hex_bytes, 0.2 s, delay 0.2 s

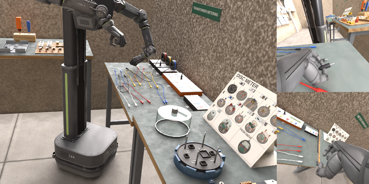R -82 374 1427, 0 100 0, 98 -1 -19, 12, tips 14 22 91, 14 56 91, 5 37 63, -8 34 56, -18 33 50. L 12 698 2139, -31 85 43, 81 0 59, 2, tips 15 -27 90, 16 -48 92, 5 -37 54, -8 -34 49, -18 -34 44. Base. Camera 731, 3 40 91, 100 -8 0

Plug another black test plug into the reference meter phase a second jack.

800800800800800800DA78008008008008008008008008008008008008008008007C28277A28277857B4FFF8008008007FA8147EF800800800800800800800800800800800800
